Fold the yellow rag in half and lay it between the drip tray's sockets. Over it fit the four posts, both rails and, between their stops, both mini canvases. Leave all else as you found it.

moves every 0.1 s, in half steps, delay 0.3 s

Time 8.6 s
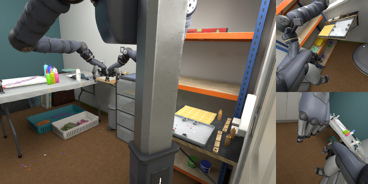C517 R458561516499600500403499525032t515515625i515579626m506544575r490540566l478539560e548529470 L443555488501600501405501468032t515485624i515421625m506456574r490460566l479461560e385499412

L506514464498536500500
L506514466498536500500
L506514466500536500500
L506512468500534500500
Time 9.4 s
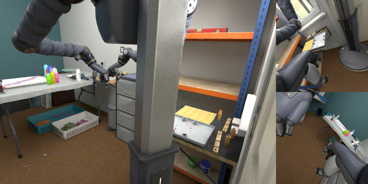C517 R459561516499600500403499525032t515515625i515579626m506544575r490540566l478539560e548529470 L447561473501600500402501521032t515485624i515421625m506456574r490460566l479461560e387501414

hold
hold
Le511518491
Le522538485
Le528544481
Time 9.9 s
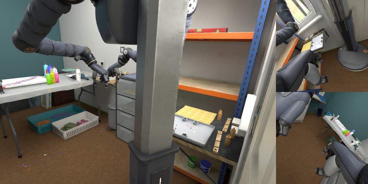C517 R458561516499600500403499525032t515515625i515579626m506544575r490540566l478539560e548529470 L447561472501600500403501525032t515485624i515421625m506456574r490460566l479461560e386500414

Le532544484
Le534544484
Le538542486
Le533534490
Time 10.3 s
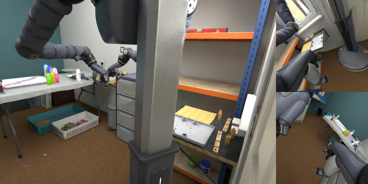C517 R458561516499600500403499525032t515515625i515579626m506544575r490540566l478539560e548529470 L447561472501600500403501525032t515485624i515421625m506456574r490460566l479461560e390506412

hold
hold
hold
B502500502
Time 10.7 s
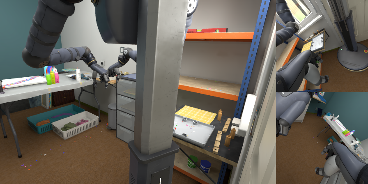C517 R459561516499600500403499525032t515515625i515579626m506544575r490540566l478539560e548529470 L447561472501600500403501525032t515485624i515421625m506456574r490460566l479461560e398515408

B510500507
B521500516
B533501525
R493506507 B543501532
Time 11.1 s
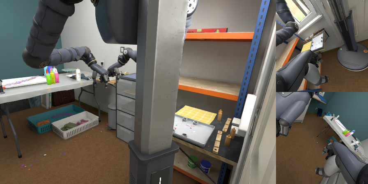C517 R458561516499600500403499525032t515515625i515579626m506544575r490540566l478539560e547529470 L446561472501600500403501525032t515485624i515421625m506456574r490460566l479461560e398515409

B551502537
B558502543
L498500498 B562503547
B565503548
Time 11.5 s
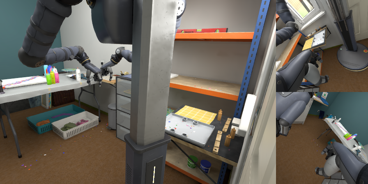C517 R441561526499600500402499517032t515515625i515579626m506544575r490540566l478539560e536529484 L433561481501600500401501517032t515485624i515421625m506456574r490460566l479461560e391515412

B565503547
R496500500 B563503545
B558502543
B551502537
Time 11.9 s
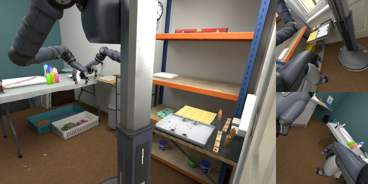C517 R408561538499600500400499503032t515515625i515579626m506544575r490540566l478539560e509529510 L407561492501600500400501503032t515485624i515421625m506456574r490460566l479461560e375515419

B543502532
R507496495 B534501525
R506496497 B523501515
L506498499 B511501507
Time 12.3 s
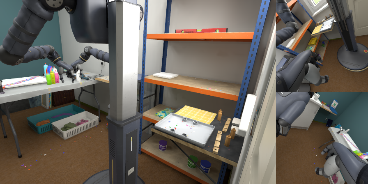C517 R377562546499600499400499490032t515515625i515580626m506544575r490540566l478539560e480529531 L382562501501600500400501490032t515485624i515421625m506456574r490460566l479461560e360515423

B503500501
B500500495
B501500490
B503500485
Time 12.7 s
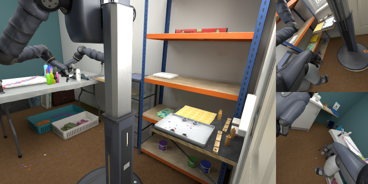C517 R367562548499600499401499486032t515515625i515580626m506544575r490540566l478539560e468529539 L373562503501600500401501486032t515485624i515421625m506456574r490460566l479461560e353515425

L496502503 B504500479
R499502506 B505500474
B506500469
L504498500 B507500465
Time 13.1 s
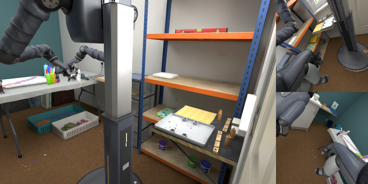C517 R371561551499600500401499490032t515515625i515580626m506544575r490540566l478539560e470529539 L376561505501600501401501490032t515485624i515421625m506456574r490460566l479461560e352515428

R502500498 B508500460
B508500456
B509500452
R500500502 L500500502 B510500448
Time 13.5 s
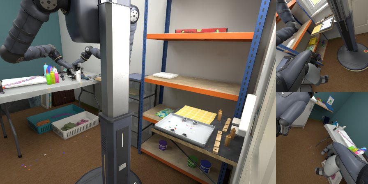C517 R379561561499600500400499500032t515515625i515579626m506544575r490540566l478539560e476529540 L379561515501600500400501499032t515485624i515421625m506456574r490460566l479461560e349515440

B511500443
B512500439
B513500435
R502500500 B513500432
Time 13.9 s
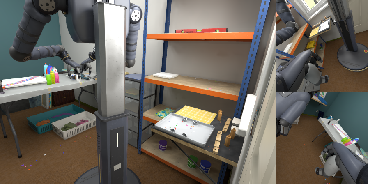C517 R393561575499600500401499514032t515515625i515580626m506544575r490540566l478539560e485529539 L386561530501600500401501514032t515485624i515421625m506456574r490460566l479461560e345515458

B513499428
L502500500 B514499425
B515499423
R502500500 B515499421
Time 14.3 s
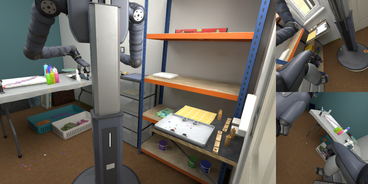C517 R414561589499600500406499533032t515515625i515580626m506544575r490540566l478539560e498529536 L399561546501600500406501533032t515485624i515421625m506456574r490460566l479461560e345515483

B516499418
B516499415
B516499414
B516499413
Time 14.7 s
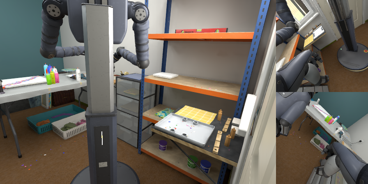C517 R442561600499600500416499554032t515515625i515579626m506544575r490540566l478539560e511529530 L418561562501600500416501554032t515485624i515421625m506456574r490460566l479461560e350515512

B517499412
B517499410
B517499410
B517499410
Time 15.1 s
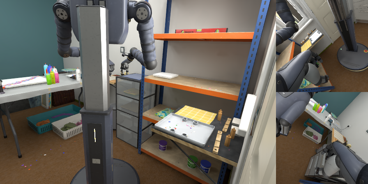C517 R475561605499600501432499573032t515515625i515580626m506544575r490540566l478539560e524529519 L442561574501600499432501573032t515485624i515421625m506456574r490460566l479461560e364515543

B517498410
B517498411
B517498413
B517499414
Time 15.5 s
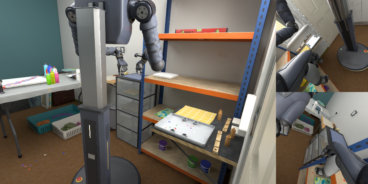C517 R510561600499600501454499589032t515515625i515580626m506544575r490540566l478539560e534529505 L469561579501600499453501588032t515485624i515421625m506456574r490460566l479461560e386515570

B517499415
B516499416
B515499418
B515499421
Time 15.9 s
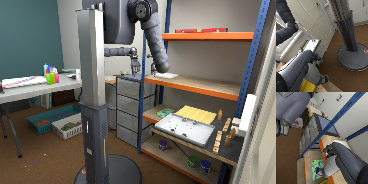C517 R541561587499600501478499598032t515515625i515579626m506544575r490540566l478539560e541529489 L497561578500600499478501597032t515485624i515421625m506456574r490460566l479461560e414515590

B515499424
B514499426
B514499429
B513499432
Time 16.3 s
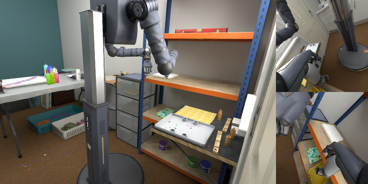C517 R567561569500600501502499600032t515515625i515579626m506544575r490540566l478539560e543529473 L521561570500600499502501600032t515485624i515421625m506456574r490460566l479461560e444515601

B512499436
B512499440
B511499444
B510499448
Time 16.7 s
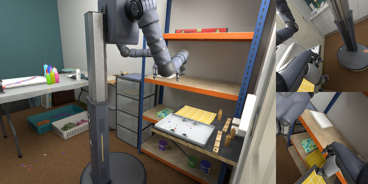C517 R585561548500600501523499597032t515515625i515579626m506544575r490540566l478539560e541529459 L540562558500600499523501597032t515485624i515421625m506456574r490460566l479461560e472515605

R500500502 B509499453
B509499458
B508499462
L498500502 B507499466
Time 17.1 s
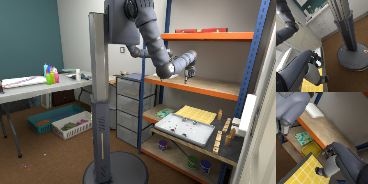C517 R596561528500600501539499592032t515515625i515579626m506544575r490540566l478539560e537529448 L554561546500600499539501592032t515485624i515421625m506456574r490460566l479461560e495515604

B505499470
R498498502 B505499475
B504499480
B503499486
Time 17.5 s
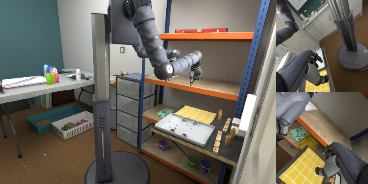C517 R601561515500600501549499587032t515515625i515579626m506544575r490540566l478539560e534529441 L561562537500600499549501587032t515485624i515421625m506456574r490460566l479461560e511515601

R500500502 L500500502 B502499490
hold
B505499496
B517499491
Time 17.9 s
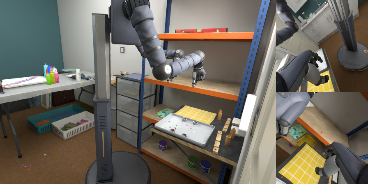C517 R603561508500600501554499584032t515515625i515579626m506544575r490540566l478539560e532529437 L565562532500600499553501585032t515485624i515421625m506456574r490460566l479461560e518515599

B533499483
B545499479
B550499477
R510506499 B548499477
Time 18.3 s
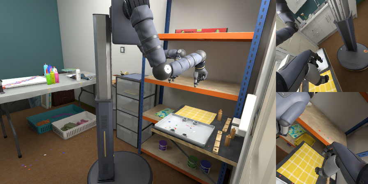C517 R606560505501600501556498583032t515515625i515579626m506544575r490540566l478539560e533529436 L569561530501600499556501583032t515485624i515421625m506456574r490460566l479461560e524515598

B539499481
B524500488
hold
R484492502498500498500
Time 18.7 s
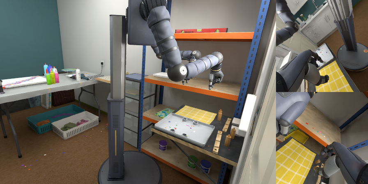C517 R630562497500600501562499578032t515515625i515580626m506544575r490540566l478539560e549529434 L594562526499600499562501578032t515485624i515421625m506456574r490460566l479461560e551515596

hold
hold
hold
hold
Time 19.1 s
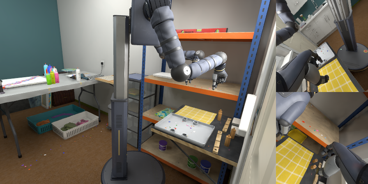C517 R632561496500600500563499578032t515515625i515579626m506544575r490540566l478539560e554529434 L596561525500600499563501578032t515485624i515421625m506456574r490460566l479461560e559515596

hold
hold
hold
hold
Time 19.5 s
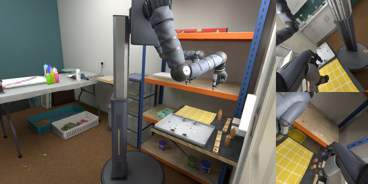C517 R633562496500600500563500578032t515515625i515579626m506544575r490540566l478539560e553529434 L598562525499600499563501578032t515485624i515421625m506456574r490460566l479461560e559515596

R502504500 L502504500
R504514498e500512500 L504514498e500512500
R500526500e500528500 L502526500e500526500
R498538500e500538500 L498538500e500538500
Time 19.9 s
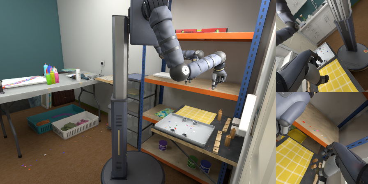C517 R632561496501600500563499577032t515515625i515579626m506544575r490540566l478539560e553529434 L596561525500600499563501578032t515485624i515421625m506456574r490460566l479461560e559515596

R498548500e498542500 L498548500e498542498
R500550500e498542500 L498550500e498544498
R500544500e500542500 L500544500e500542500
R502542500e500542500 L502542500e500542500
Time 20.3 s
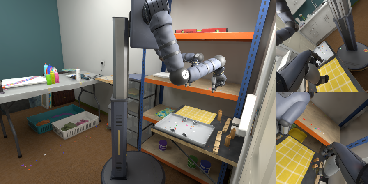C517 R632568496500600500563499577032t515515625i515579626m506544575r490540566l478539560e553534434 L597568525500600499563501578032t515485624i515421625m506456574r490460566l479461560e559520595

R500540500e500542500 L500540500e500542500
R500538500e500542500 L498540500e500542500
R500540500e500542500 L500540500e500542500
R500542500e500542500 L500542500e500542500
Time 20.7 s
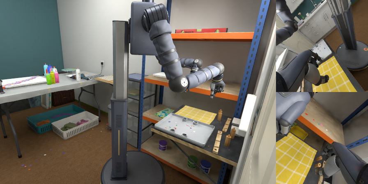C517 R632578496500600500563499577032t515515625i515580626m506544575r490540566l478539560e553543434 L597578525500600499563501578032t515485624i515421625m506456574r490460566l479461560e559530595

R500538500e500542500 L500538500e500540502
R500526500e504538498 L500526500e502536502
R500510500e504522498 L500510500e502520502
hold
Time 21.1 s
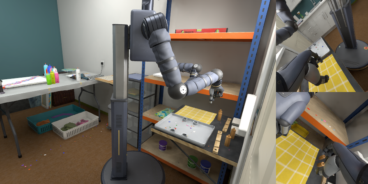C517 R632587496500600500563499578032t515515625i515579626m506544575r490540566l478539560e553553434 L597587525500600499563501578032t515485624i515421625m506456574r490460566l479461560e559539595

R498500500
hold
hold
R500516502 L498516502
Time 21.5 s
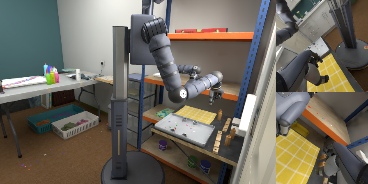C517 R632589496501600500563499578032t515515625i515579626m506544575r490540566l478539560e554558434 L597589525500600499563501578032t515485624i515421625m506456574r490460566l479461560e559544596

R498534502 L498534502
R496554503 L496554502
R495570507500498500500 L496570502500498500500
R493578507 L494578503
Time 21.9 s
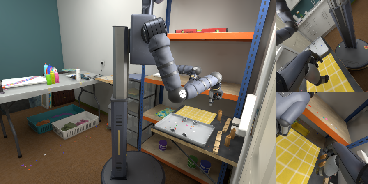C517 R632592496500600500563499577032t515515625i515580626m506544575r490540566l478539560e553558434 L597592525500600499563501578032t515485624i515421625m506456574r490460566l479461560e559544595

R493576507e497500494 L494576503
R496560503e503496488 L498560504
R500542500 L498540502
R500522500 L500520500
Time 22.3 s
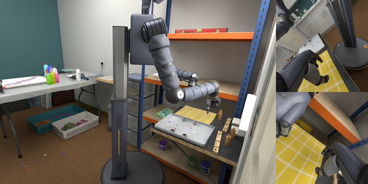C517 R631607497500600500562500578032t515515625i515580626m506544575r490540566l478539560e550559435 L596607525499600499562501578032t515485624i515421625m506456574r490460566l479461560e556547593

hold
hold
hold
hold
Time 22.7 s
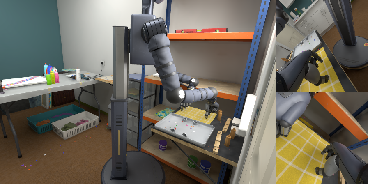C517 R631615498500600500562500578032t515515625i515580626m506544575r490540566l478539560e551559435 L595615526499600499562501578032t515485624i515421625m506456574r490460566l479461560e555549591

R500502500 L500502500
R500504500
R500506500 L500504500
R500506500 L500504500
R500506500 L498504500
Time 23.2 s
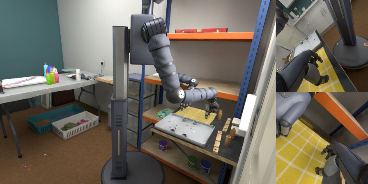C517 R631615497500600500563500578032t515515625i515580626m506544575r490540566l478539560e551559435 L595615526499600499562501578032t515485624i515421625m506456574r490460566l479461560e555549591

hold
R500502500 L500504500
R500504502
L500502500
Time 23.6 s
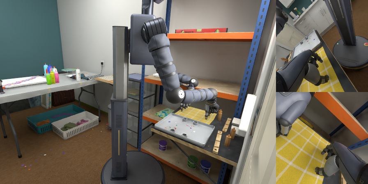C517 R631616497500600500563500578032t515515625i515579626m506544575r490540566l478539560e551559435 L595615526499600499562501578032t515485624i515421625m506456574r490460566l479461560e555549590

hold
hold
R498502498 L500502498
R498504498 L500504498
R500506500 L500504500
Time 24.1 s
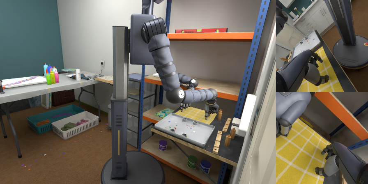C517 R631617498500600500563500578032t515515625i515580626m506544575r490540566l478539560e551559435 L595616526500600499562501578032t515485624i515421625m506456574r490460566l479461560e555549590

R500508500
L500502500
L500502500
hold
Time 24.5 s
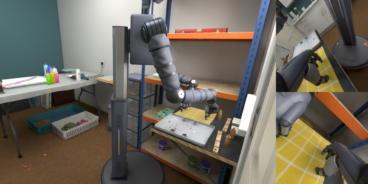C517 R631617498500600500563499578032t515514625i515579626m506544575r490540566l478539560e551559435 L595617526500600499562501578032t515485624i515421625m506456574r490460566l479461560e555549590

hold
Ri499500500
L502504500
R498510500
L500506500
Ri500501500
R500510498
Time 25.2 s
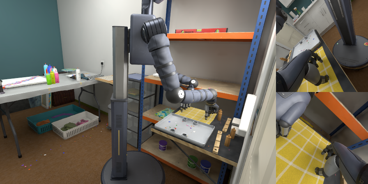C517 R631617498500600500563499578032t515514624i515579626m506544575r490540566l478539560e551559435 L595617526500600499562501578031t515485624i515421625m506456574r490460566l479461560e555549590

Lt500501500
Rt500502500
Lt499501500
Rt500505500i500496500 Lt500496500i500504500
Ri500495500 Lt500495500i500505500
L502508500
Rt500505500i500495500 Lt500495500i500505500
Ri500494500
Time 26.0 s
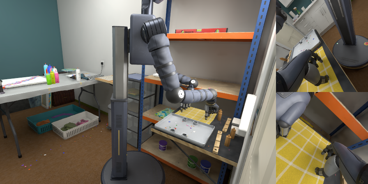C517 R631617498500600500563499578032t515514624i515579625m506544575r490540566l478539560e551559435 L595617525500600499562501578032t515486624i515422625m506456574r490460566l479461560e555550590

Rt500505500 Li500505500
Rt500505500i500494500 L500508502t500495500i500505500
Rt500505500i500494500 Li500505500
R498510498t500505500i500494500 Lt500495500i500505500
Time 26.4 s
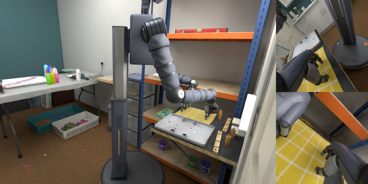C517 R631617498501600500563499578028t515516625i515574626m506544574r490540566l478539560e551559435 L595617525500600499562501578027t515483624i515426625m506456574r490460566l479461560e555549589

Rt500506500i500493500 Lt500495500i500505500
Rt500506500i500493500 Lt500495500i500506500
Rt501506500i501492500 Lt500495500i500506500
Rt501506499i501492499 Lt500495500i500506500
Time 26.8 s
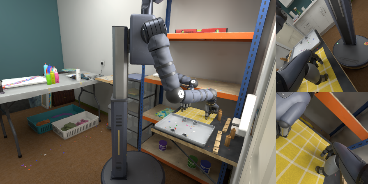C517 R631617498501600500563499578023t515518625i515569626m506544574r490540566l478539560e551559435 L595617525500600499562501578022t515481625i515429626m506457574r490460566l479461560e555550589

Rt500507499i501492499 Lt501494500i501507500
Ri501493500 Lt501494500i501507500
Lt500494500i501508500
Rt500504500i500494500 Lt500495499i501508499
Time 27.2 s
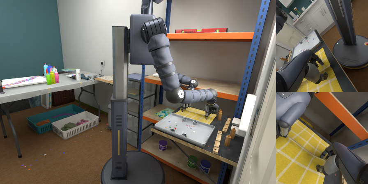C517 R631617498501600501563499578014t515523625i516561626m506544575r490540566l478539560e551559435 L595617525500600499562501578016t514476625i515434626m506457574r490460566l479461560e555550589

Rt500504500i501493498 Lt500495500i501504499
Ri501492498 L502508504t500495500
R498512498t500504500
Rt500504500 Lt500495500
